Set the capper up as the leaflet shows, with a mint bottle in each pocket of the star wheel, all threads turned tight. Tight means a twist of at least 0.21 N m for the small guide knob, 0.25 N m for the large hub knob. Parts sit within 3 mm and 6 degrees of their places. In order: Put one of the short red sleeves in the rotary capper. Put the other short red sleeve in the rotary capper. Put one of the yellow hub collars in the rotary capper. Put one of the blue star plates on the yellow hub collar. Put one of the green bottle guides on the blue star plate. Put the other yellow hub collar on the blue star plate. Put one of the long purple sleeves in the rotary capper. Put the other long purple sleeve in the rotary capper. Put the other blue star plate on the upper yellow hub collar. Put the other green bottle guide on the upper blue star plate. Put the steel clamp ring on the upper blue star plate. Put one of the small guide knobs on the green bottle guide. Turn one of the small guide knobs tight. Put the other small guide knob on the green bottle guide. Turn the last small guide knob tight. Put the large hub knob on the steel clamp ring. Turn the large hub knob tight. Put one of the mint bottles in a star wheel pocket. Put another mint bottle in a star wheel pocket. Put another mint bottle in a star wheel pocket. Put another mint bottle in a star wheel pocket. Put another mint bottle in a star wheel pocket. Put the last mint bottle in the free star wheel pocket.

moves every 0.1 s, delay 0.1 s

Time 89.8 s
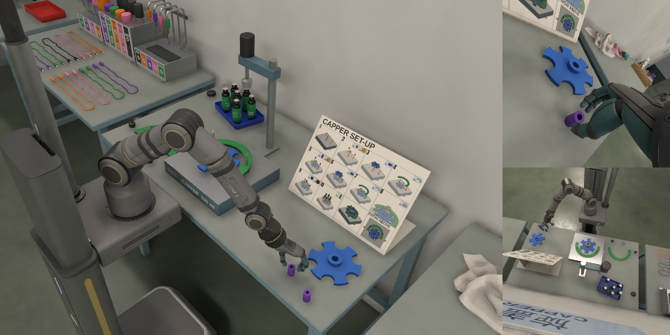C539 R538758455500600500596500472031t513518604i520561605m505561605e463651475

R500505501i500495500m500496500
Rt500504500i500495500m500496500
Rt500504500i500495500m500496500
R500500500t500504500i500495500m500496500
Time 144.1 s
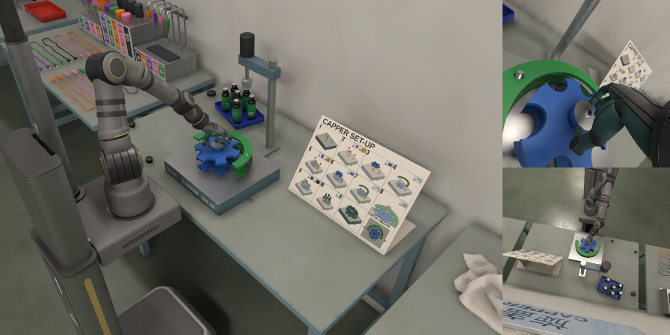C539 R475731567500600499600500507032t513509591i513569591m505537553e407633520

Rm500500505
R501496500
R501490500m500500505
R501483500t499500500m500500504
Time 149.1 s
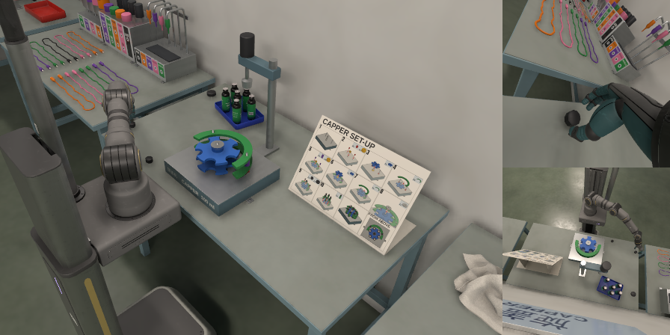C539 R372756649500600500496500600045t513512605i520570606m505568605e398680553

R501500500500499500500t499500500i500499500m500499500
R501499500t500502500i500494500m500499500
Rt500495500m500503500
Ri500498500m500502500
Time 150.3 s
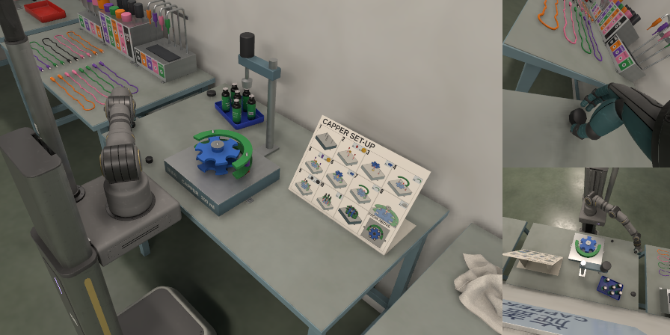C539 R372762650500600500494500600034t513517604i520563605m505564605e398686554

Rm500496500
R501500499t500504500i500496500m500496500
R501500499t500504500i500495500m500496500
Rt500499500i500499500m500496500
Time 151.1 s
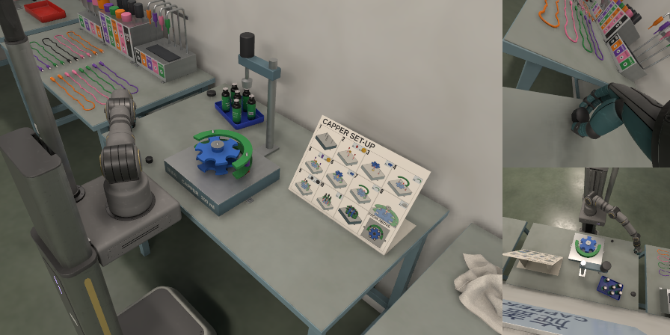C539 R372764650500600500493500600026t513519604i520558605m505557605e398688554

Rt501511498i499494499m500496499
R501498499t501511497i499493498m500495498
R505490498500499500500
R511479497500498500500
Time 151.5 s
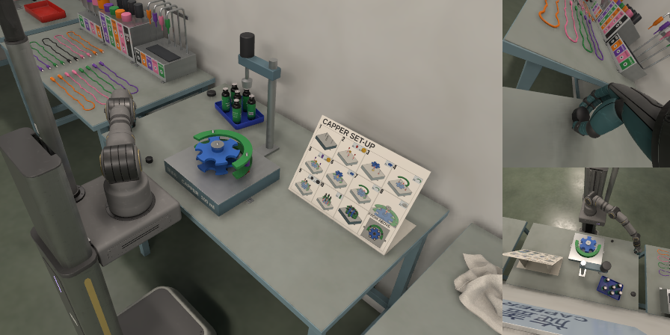C539 R372764650500600500493500600024t513521604i520558605m505557605e398688554

R524467494500497500500m500496499
R536460490500496500500
R547457487500496500500
R552457484500495500500t501512497
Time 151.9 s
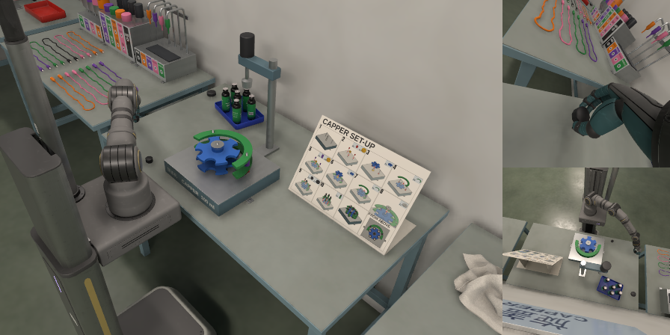C539 R380754648500600500490500600024t513521604i520558605m505557605e402677553

R554458482500495500500t501514496i499492498m500494498
R555459481500495501500t501516496i499491498
R555462479499496501500m500493498
R556464477499496500500
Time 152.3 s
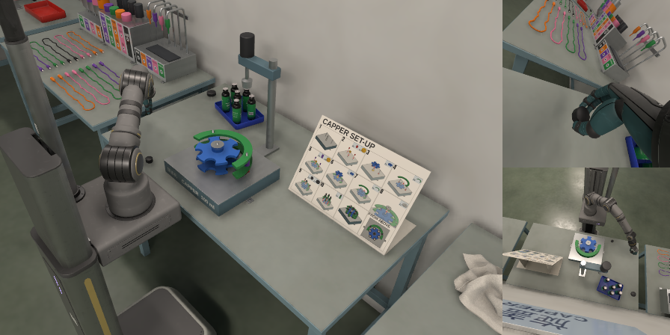C539 R398740643500600500485500599023t513522604i520558605m505557605e416661549

R556468474499495500500
R557471470500495500500
R557476466500495500500
R556481463500495500500
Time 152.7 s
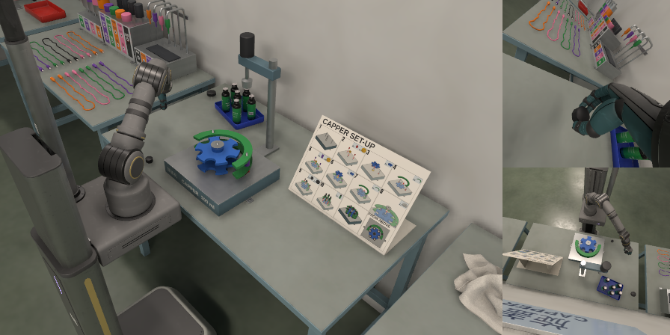C539 R414731636500600500480500598023t513522604i520558605m505557605e430651540

R555486460499496500500
R555490458499496500500
R555492457
R555494456
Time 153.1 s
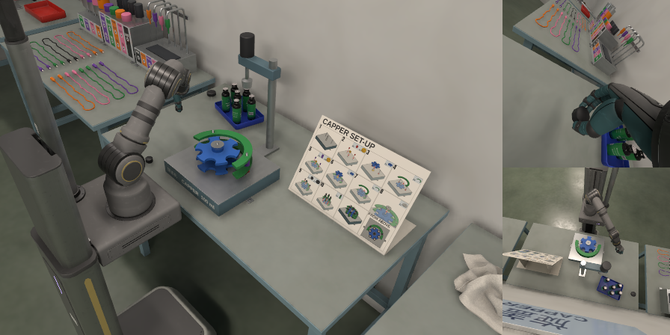C539 R434726622500600500475500597023t513522604i520558605m505557605e442645528

R555495455
R554496455500501501500
R554497455t502514496m500494498
R552498457500502500500t501511497i499493498m500496498
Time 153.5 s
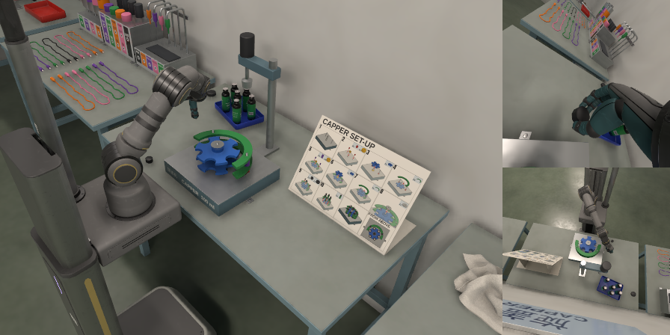C539 R452724608500600500475500597023t513522604i520558605m505557605e451643515

R546501462
R536504469
R523504480
hold
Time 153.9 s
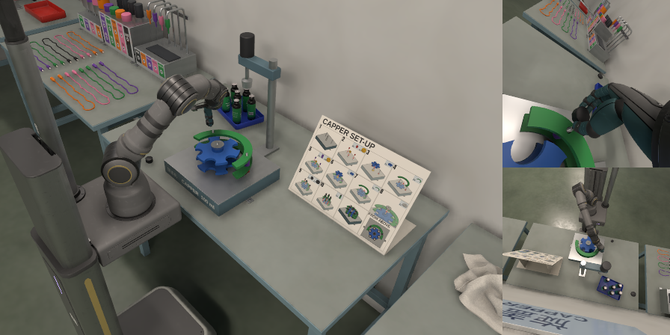C539 R467725596500600500476500597023t513521604i520558605m505557604e457643504

hold
hold
hold
R501503499499500502500
R502507498
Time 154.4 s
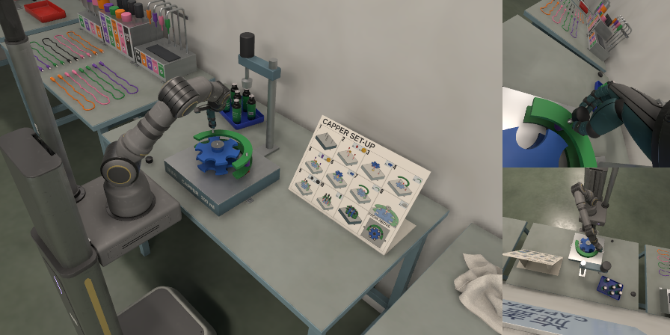C539 R468725594500600500476500597023t513521604i520558605m505557604e458644502

R502509498499501503500
R501509499
R500508500
R500507500500500500500
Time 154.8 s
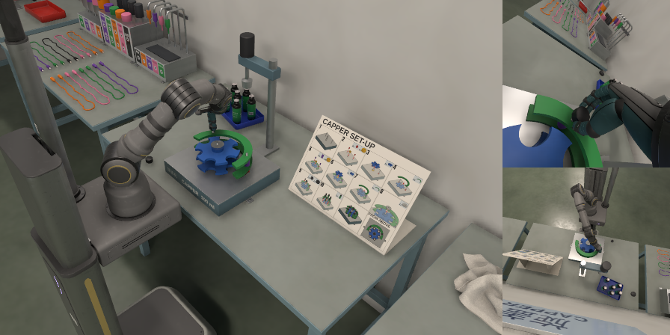C539 R469728594498600499477501597023t513521604i520558605m505557604e459645502

R500505500
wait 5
R500501500
hold
hold
Rt502512497
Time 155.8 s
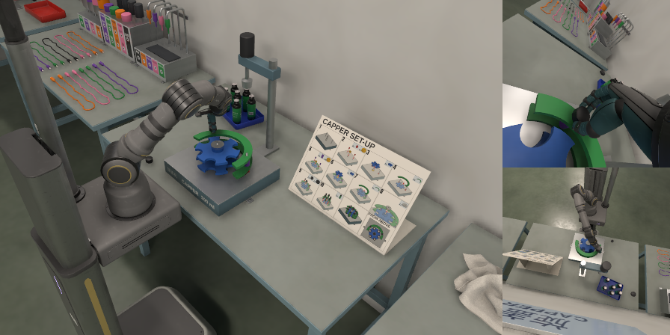C539 R468729594498600499477501597023t513522604i520557605m505557605e460646503

Rt502514496i499492498m500495499
Rt503516496
Rt503517496i499491498m499494499
Rt501509498i500495499m500497499
Rt500499500i499500500m500500499
Ri500501500m500501500
Rt500499500i500502500m500502500
Rt500498500i500502500m500503500
Rt500497500i500503500m500503500
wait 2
R501500500t500496500i500504500m500504501
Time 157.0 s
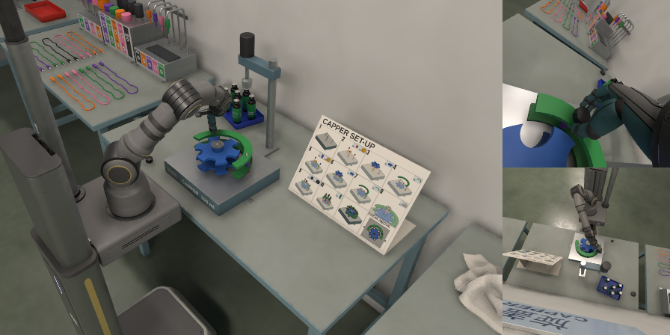C539 R468730594498600499477501597032t513517604i520562605m505561604e460646503

R500500502
R500500503t500495500i500505500m500505500
R499500504500500499500m500504500
R499500504t500496500i500504500m500504500
R499500505501499499500t500496500i500504500m500504500
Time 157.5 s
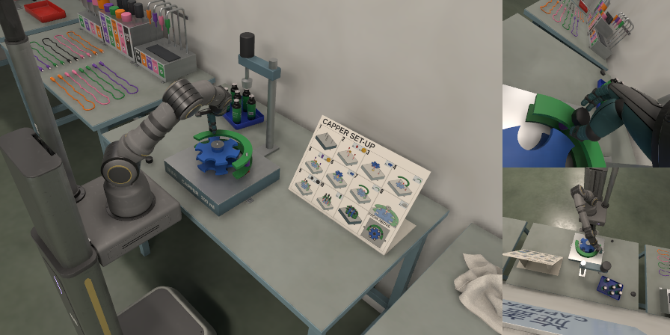C539 R468730595498600499477501597042t512512604i520567605m505566605e460646504

R499500505501499499500t500496500i500504500m500504500
R500500505t500496500i500504500m500504500
R500500505t500496500i500504500m500504500
R500500504500500499500t500495500i500504500m500505500
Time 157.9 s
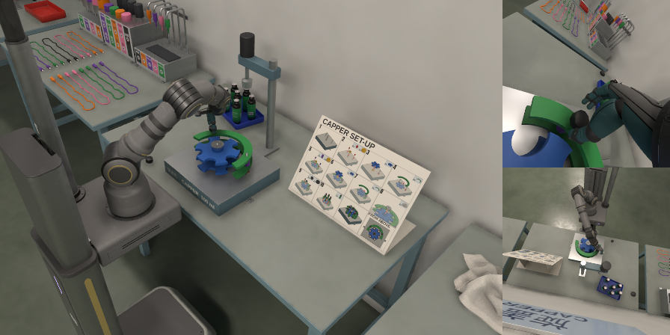C539 R468730596499600500476500597051t512508604i520571605m505571605e460647505

R495500506i500503500
R486500508m500502500
R482500514
R483500519t502502500
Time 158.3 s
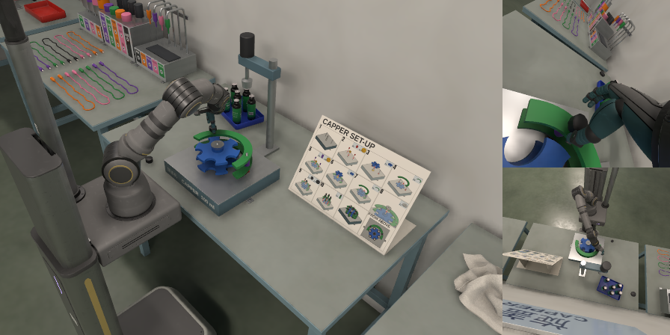C539 R467730598500600500476501597061t511501604i520575605m505576605e459646507

R492500524
R505500524t500507501
R516500518t497507501
R525500507t494507500
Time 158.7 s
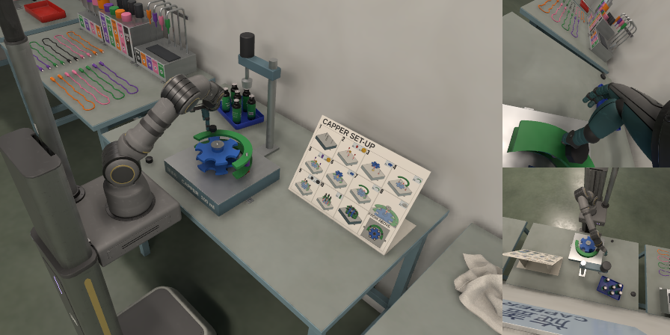C539 R462730605500600499476501597063t518500604i520575605m505576605e458647512

R525501495t492503500
R521501483t490498499
R510501477t491492499
R497501475t495489499
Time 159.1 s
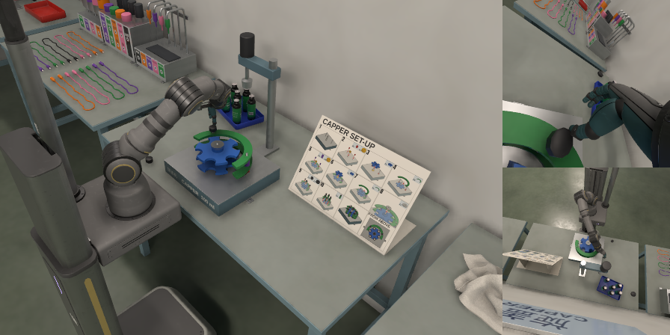C539 R468730607500600499476501597050t515513605i520575605m505576605e460650512

R486500482t500489500
R478500492t503491500
R478500504t506495500
R482500515t509499501
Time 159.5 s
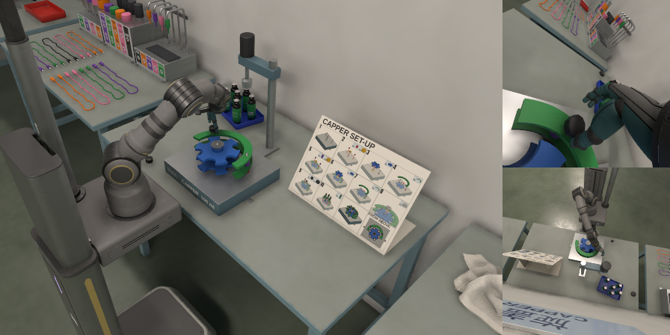C539 R467731599500600500476500597063t504500603i520575605m505576605e459647508

R491500522t509503501
R503500525t505507501
R515500519t500509501
R524500509t496509501
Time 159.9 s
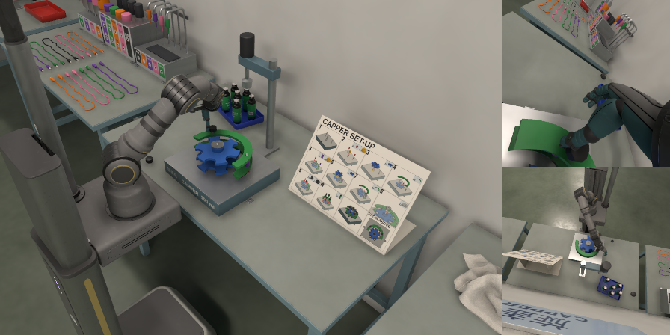C539 R462731604500600499476501597067t519496604i520575605m505576605e458647512

R526500496t494506500
R522501484t491502500
R512502476t490495500
R499502474t489488500
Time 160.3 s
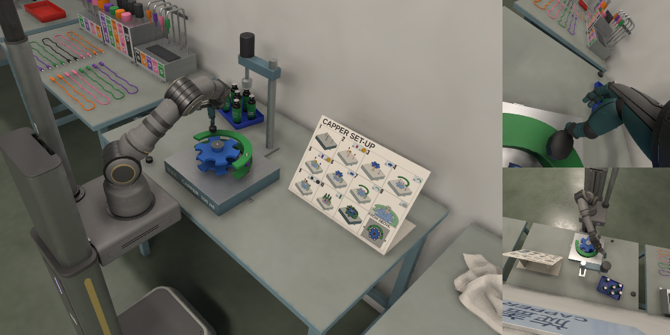C539 R468730606500600499476501597047t520515604i520575605m505576605e460650513

R486502479t494483500
R477501490t500484499
R476501504t504490499
R482500515t507496500
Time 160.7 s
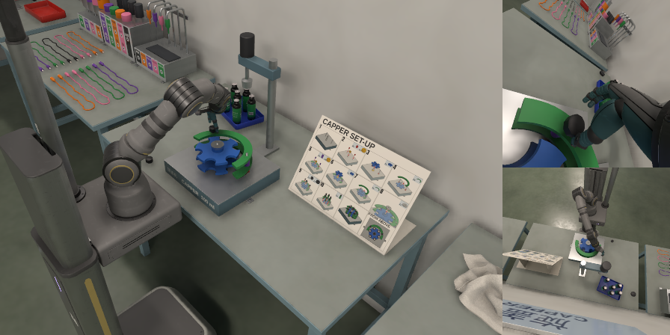C539 R467731599500600499476501597062t503501603i520575605m505576605e459647508

R492500522t509501501
R504500525t507506501
R515500520t501509501
R524500509t495510501
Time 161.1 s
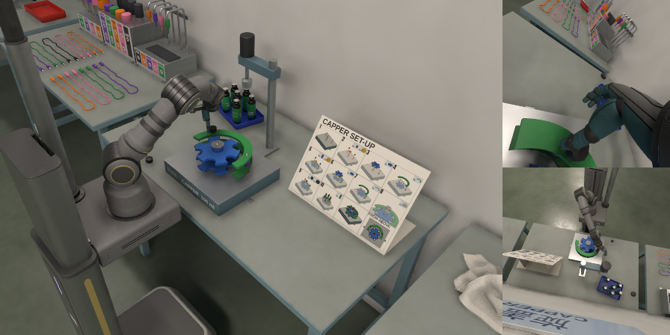C539 R462731603500600499476501597070t517493603i520575605m505576605e458647512

R526500496t494507501
R523501484t491502500
R512502476t490495500
R499503474t488488500
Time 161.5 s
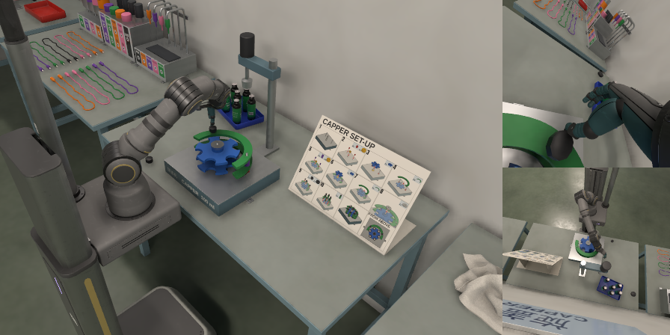C539 R468730606500600499476501597048t520515604i520575605m505576605e460650513

R486503479t493484500
R477501490t500485499
R477500504t504491499
R482500515t507496500
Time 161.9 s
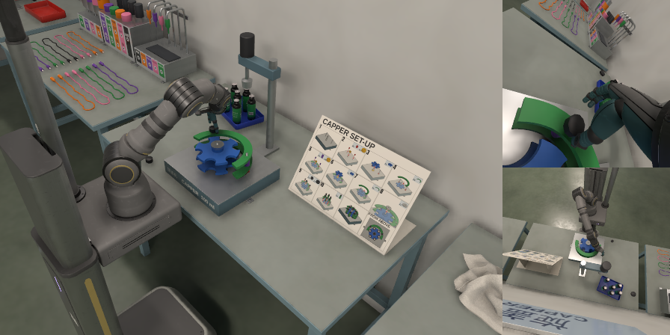C539 R467731599500600499476501597062t503501603i520575605m505576605e459647508

R492500522t509501501
R503500525t507506501
R515500520t501510501
R524500509t495510501
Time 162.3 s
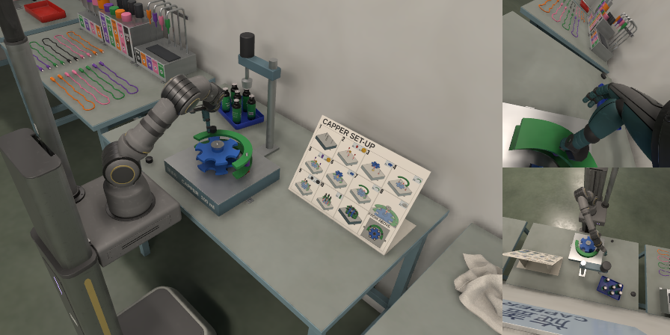C539 R462731604500600499476501597069t519494603i520575605m505576605e458648512

R526500496t491509501
R523501484t488504501
R512502477t487496500
R499503474t489489499
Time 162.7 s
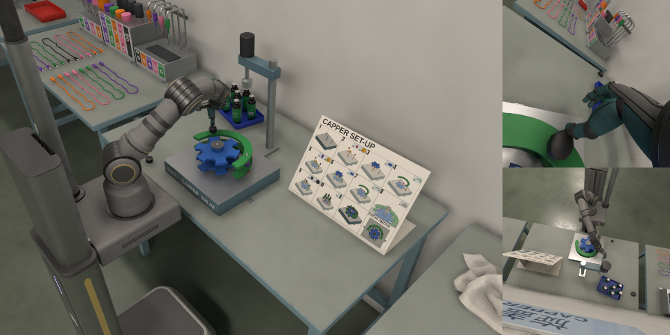C539 R468731606500600499476501597048t519514604i520575605m505576605e460650513

R485502480t495485499
R478501490t500486500
R477500503t504490500
R481499515t508496501
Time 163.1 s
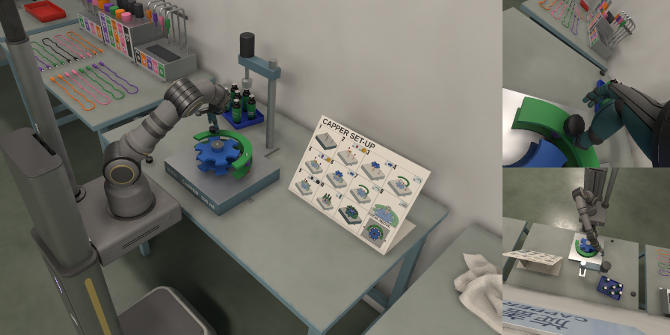C539 R467732599500600499476501597061t502502603i520575605m505576605e459647508

R490500522t510501501
R499499525t513506502
R508500523t516512503
R514500517t514518503
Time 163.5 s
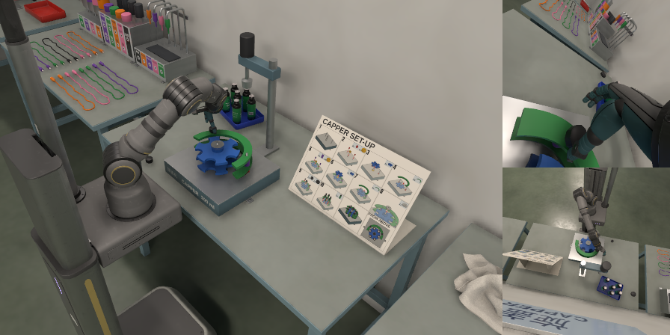C539 R465732602500600499476501597076t504487601i520575605m505576605e459648511

R514500508t510522503
R511500498t505524503
R501501487t508518501
R492501479t508510500
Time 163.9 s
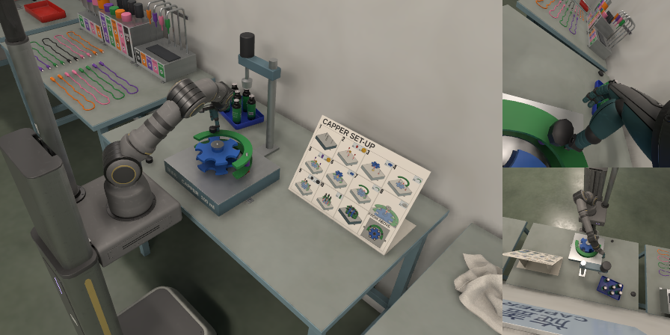C539 R470731605500600500475500597067t511496604i520575605m505576605e461651512

R487501481
Rt510501500
Rt512501501
Rt512503501
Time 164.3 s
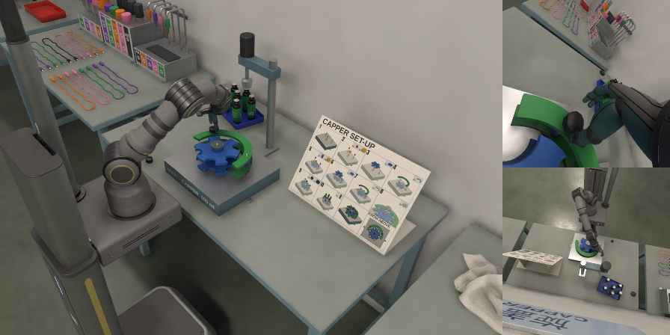C539 R469732599500600500475500597058t509505604i520575605m505576605e460648508

Rt511504501
hold
R499499500t501505501i500498500m500498500
R499499499t496507500
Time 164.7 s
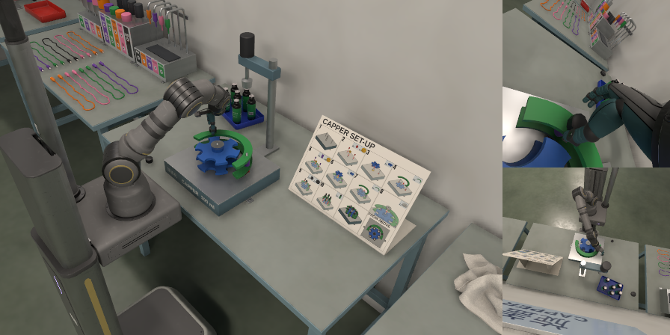C539 R468732599500600499475501597061t518502604i520575605m505576605e460647508

R500499498t496513500i500495500m500495500
R501499497t498522498i499491500m500491499
R501498496t499524498i499491500m500491499
R501498496t500527496i499491500m500491499
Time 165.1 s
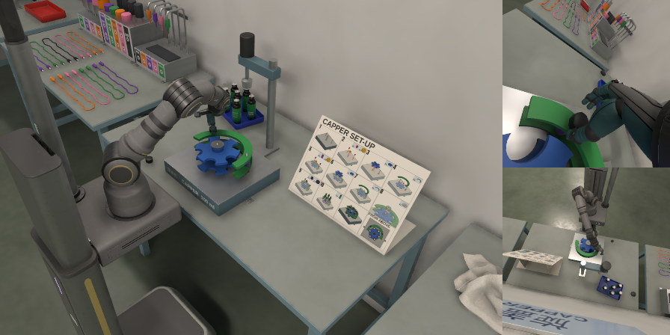C539 R468732597500600499476501597048t515508605i519568605m505568605e460647507

R501498498t500519498i500497500m500497500
R501498499t499500500i501502500m500502501
R500497499t498500500i501499500m500501501
R500497498i501500500
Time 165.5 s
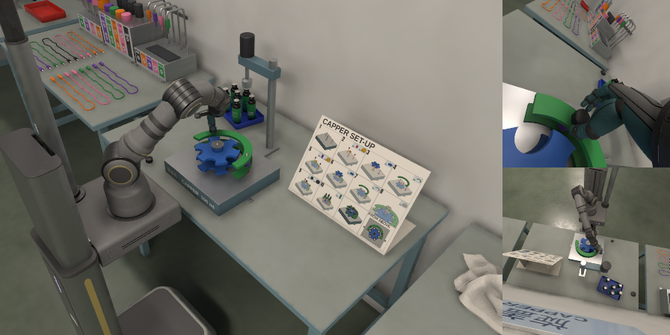C539 R468732596500600499476501597039t514513605i520564605m505565605e460647505

R501498495i500497500m500498500
R502498495t500505499m500499500
R502499495t501512498i499495499m500496499
Rt501518496i499492498m500492498
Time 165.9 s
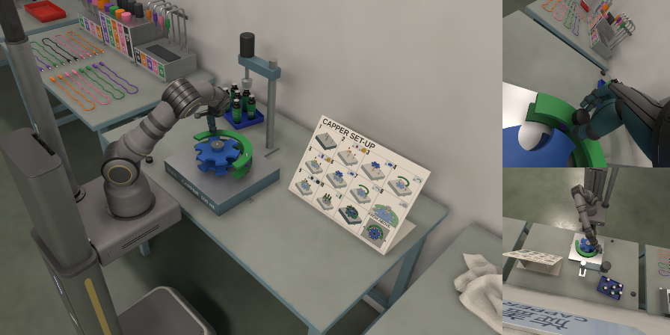C539 R468731595500600500476500597034t513516604i520562605m505563605e459646504

Rt500498500i500501500m500499500
R500499500t500496501
R500499500t500501501i500500501m500500501
Rt501515497i500493499m500493499
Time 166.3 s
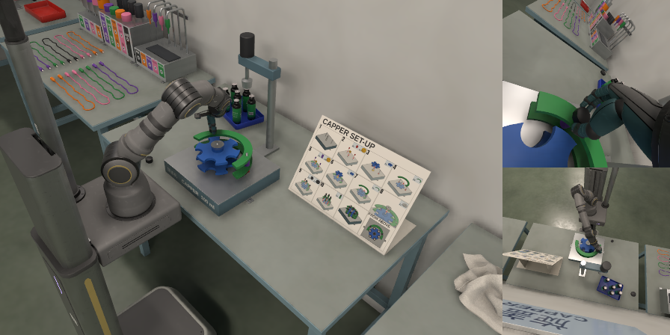C539 R468731594500600500476500597031t513518604i520561605m505561605e459646504

Rt502526492i499487497m500488496
Rt503528489i499487496m500488495
Rt503528489i498486496m499487495
hold
Rt503527490
Rt503525490i499488496m500489496
Rt502523492i499489497m501490497
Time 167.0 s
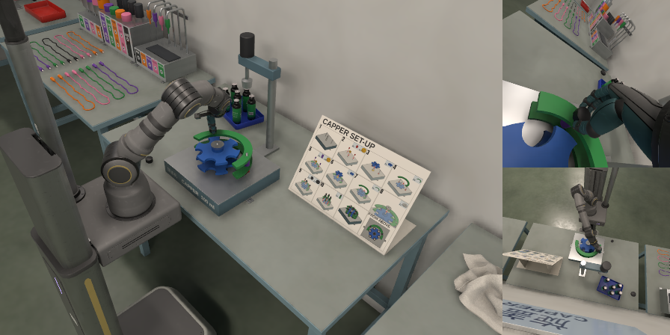C539 R468731594500600500476500597022t513522604i520556605m505557605e459646503

Rt502522492i499490497m501491497
Rt502520493
R500500500500512500500t502518494i498492498m500492497
R499501500500532500500
R500501500500547500500t501517495i499493498m500493498
R500500500500548500500t503517495
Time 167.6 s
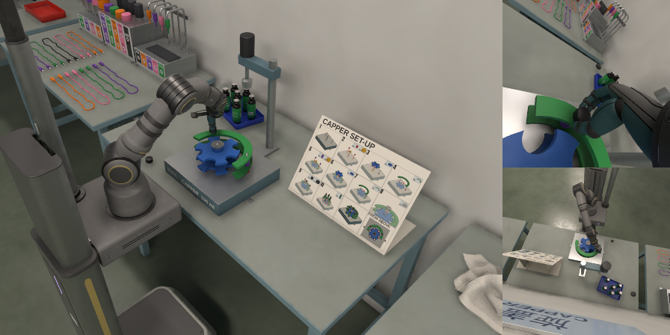C539 R468731594500600499494501600022t511522604i520557605m506557605e456643504

R501500500500541500500e443479528
R502500499500535499500t506517495m499492497
R502500499500533499500t507518495i498493498m499491497
R501500499500533500500e448497527
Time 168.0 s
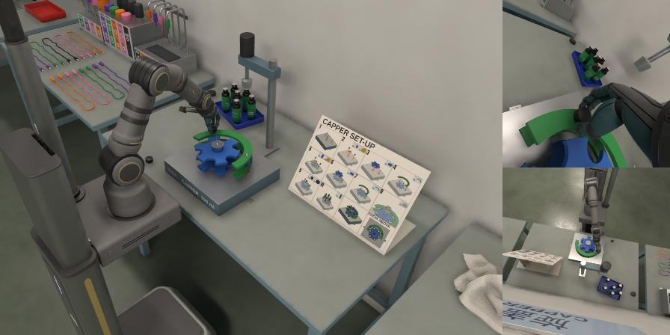C539 R468731594500600499535501594022t509522604i521556605m506558605e437634513

R502500499500534500500t508520494i498491498m499490497
R502500499500534500500e456505524
R502500499500535499500t510520493m499489496
R503500499499541499500t510520494
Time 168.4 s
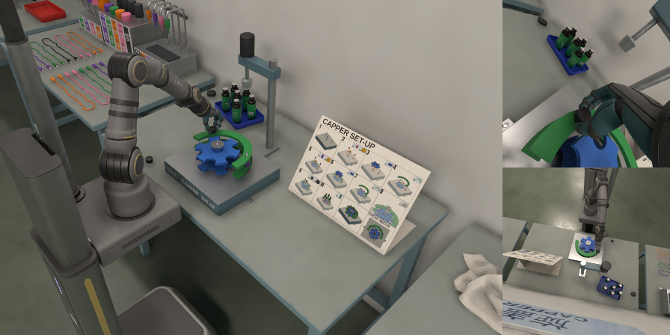C539 R468731594499600500570501572022t508523604i521556605m505558605e421634521

R503500499499553499500e459520530
R502500499499564499500t512519494
R502499500499571498500t512518495m500491497
R502499499499573498500t511517495i497493498
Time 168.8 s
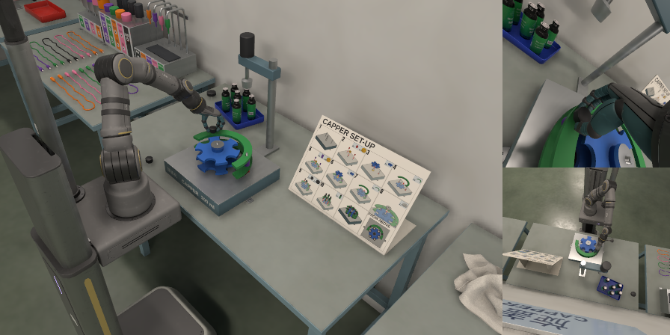C539 R468731594499600500598501521022t509522604i521556605m505557605e409639530

R501500498499574499500t512517495m500492497
R500500499500561500500t512517495i498494498
R500501499500539500500t510516496m499494498
hold
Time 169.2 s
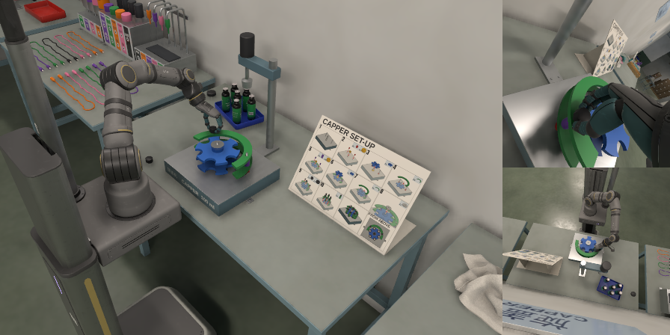C539 R468731595500600500585500447022t514522604i520556605m506558605e406653543

R499500497500506500500t506517495i498493498m499491497
Rt506518494m499490496
hold
R499500497499504501500t506521492i498491497m499488495
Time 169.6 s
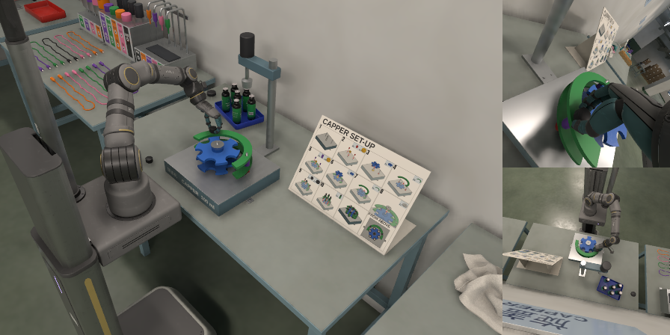C539 R468731595501600501580500440022t515522604i520556605m505558605e407656545

R500500497499523501500t506526489i498488496m499486494
R500500497500542501500t506527489m499485494
R500500497500541501500t506527489i498487496
hold
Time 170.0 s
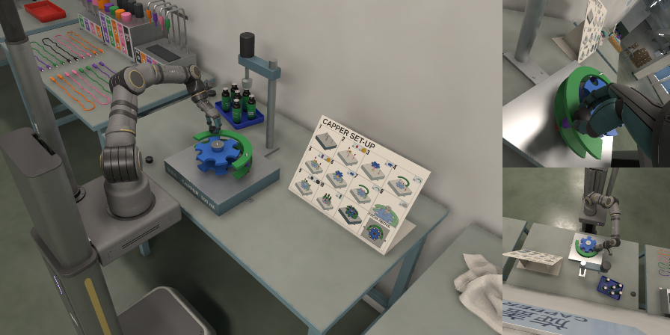C539 R469731595501600500561500421020t516524604i520555605m505558605e410660548

hold
Rt503525490i498491497
Rt499521491m500485494
Rt497519492i498493497
Rt498510497i499496499m500492498
